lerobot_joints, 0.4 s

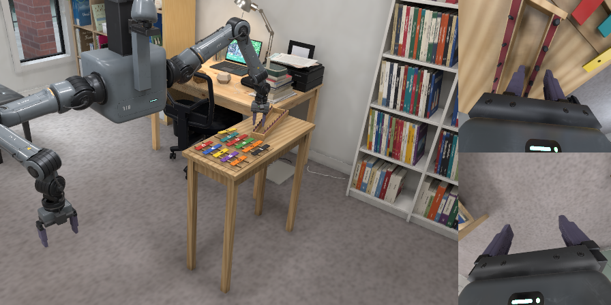R joints -21 87 9 111 -80 -7 110, 333 -507 855, 0 0 -100, 0 100 0, 94. L joints -18 125 -67 99 -1 25 -134, 149 711 851, 0 0 -100, -83 -55 0, 40. Torso joints 372. Base. Camera 1458 -890 1808, -60 63 -49, 70 71 6
{"right_j1.pos": -20.7, "right_j2.pos": 87.2, "right_j3.pos": 9.1, "right_j4.pos": 110.9, "right_j5.pos": -80.1, "right_j6.pos": -6.6, "right_j7.pos": 109.6, "right_grip.pos": 100, "left_j1.pos": -18.3, "left_j2.pos": 125.5, "left_j3.pos": -67.1, "left_j4.pos": 98.9, "left_j5.pos": -0.5, "left_j6.pos": 24.7, "left_j7.pos": -133.6, "left_grip.pos": 42, "t1.pos": 372.2, "forward.pos": 0.0, "left.pos": 0.0, "turn_left.pos": 0.0}

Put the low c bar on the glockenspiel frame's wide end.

{"right_j1.pos": -20.7, "right_j2.pos": 87.0, "right_j3.pos": 9.3, "right_j4.pos": 110.9, "right_j5.pos": -80.3, "right_j6.pos": -6.7, "right_j7.pos": 109.6, "right_grip.pos": 100, "left_j1.pos": -14.4, "left_j2.pos": 133.4, "left_j3.pos": -70.7, "left_j4.pos": 104.2, "left_j5.pos": 1.7, "left_j6.pos": 29.3, "left_j7.pos": -134.5, "left_grip.pos": 42, "t1.pos": 372.1, "forward.pos": -0.1, "left.pos": 0.0, "turn_left.pos": 0.0}
